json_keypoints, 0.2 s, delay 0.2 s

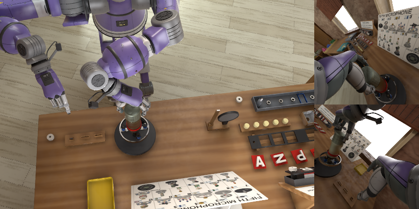R 467 -251 242, 21 7 -98, 92 32 22, 51, tips 15 2 124, 15 91 126, 6 44 74, -10 41 66. L 542 -12 252, 0 0 -100, -21 -98 0, 63, tips 15 -8 124, 24 -86 126, 7 -86 126, -10 -40 66. Base. Camera 988 -22 1147, -45 10 -89, 17 99 3
{"right": {"points": [441.9, -259.3, 359.5, 434.4, -262.4, 234.6, 499.5, -239.7, 250.1], "thumb": [14.7, 1.9, 124.4], "index": [15.0, 91.3, 125.5], "middle": [6.2, 43.8, 73.7], "ring": [-9.9, 40.5, 65.7]}, "left": {"points": [542.2, -11.8, 372.4, 533.8, -52.3, 252.3, 550.9, 29.1, 252.5], "thumb": [15.4, -7.7, 124.3], "index": [24.2, -86.2, 125.6], "middle": [6.6, -85.9, 125.7], "ring": [-10.2, -40.1, 65.7]}, "base": [0.0, 0.0, 0.000]}

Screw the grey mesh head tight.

{"right": {"points": [442.0, -259.4, 359.4, 434.3, -262.5, 234.5, 499.6, -239.8, 250.1], "thumb": [14.6, 1.9, 124.4], "index": [15.1, 91.7, 125.5], "middle": [6.3, 43.8, 73.8], "ring": [-9.9, 41.0, 65.5]}, "left": {"points": [541.5, -11.4, 372.3, 534.0, -46.5, 252.3, 549.2, 24.1, 252.4], "thumb": [14.4, -10.6, 124.3], "index": [24.2, -78.3, 125.6], "middle": [6.6, -76.5, 125.7], "ring": [-10.2, -40.1, 65.8]}, "base": [0.2, 0.0, 0.000]}
